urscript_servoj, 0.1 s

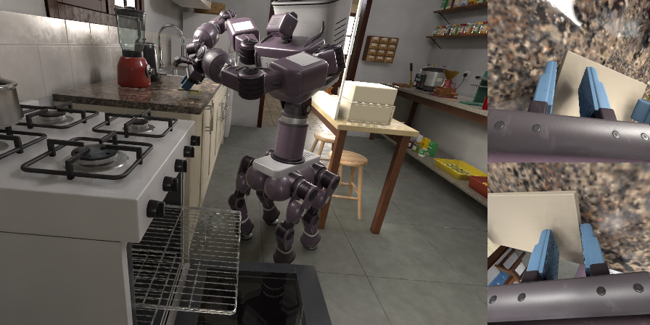R joints 89 139 -93 142 -68 41 51, 395 -426 966, 25 30 -92, -59 -70 -39, 29. L joints 99 8 -64 95 -130 74 82, 525 -296 971, 27 -54 -80, -44 -81 39, 29. Torso joints 148. Camera 1291 875 1168, -66 -64 -38, -72 69 9
servoj([1.5492, 2.4199, -1.6229, 2.4755, -1.1873, 0.7078, 0.8854]) # right
rq_move(176) # right
servoj([1.7252, 0.1446, -1.1198, 1.6615, -2.2655, 1.2951, 1.4252]) # left
rq_move(176) # left
set_torso([0.148])

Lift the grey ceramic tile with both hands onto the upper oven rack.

servoj([1.5612, 2.3882, -1.6204, 2.4666, -1.1735, 0.6899, 0.8758]) # right
rq_move(185) # right
servoj([1.7167, 0.1393, -1.1134, 1.6652, -2.2640, 1.2759, 1.4460]) # left
rq_move(185) # left
